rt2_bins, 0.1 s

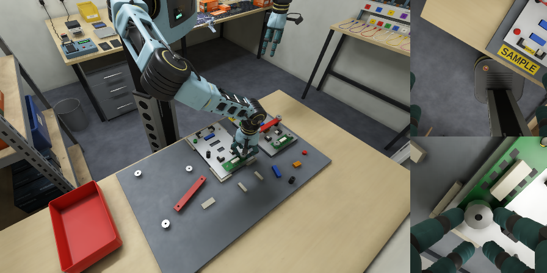R 474 -211 63, -2 8 -100, -98 -20 0, 24, tips 19 -20 131, 19 20 132, -19 11 131, -19 -12 131. L 436 183 315, 0 0 -100, 0 -100 0, 112, tips 19 66 131, 19 -66 131, -19 -66 131, -19 66 131. Base. Camera 550 -733 716, -29 60 -75, 91 42 -1

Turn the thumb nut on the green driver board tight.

0 128 128 128 128 128 128 202 128 128 128 128 128 128 128 126 128 128 129 128 128 128 128 128 128 128 0 128 128 128 128 128 128 128 128 128 128 128 128 128 128 128
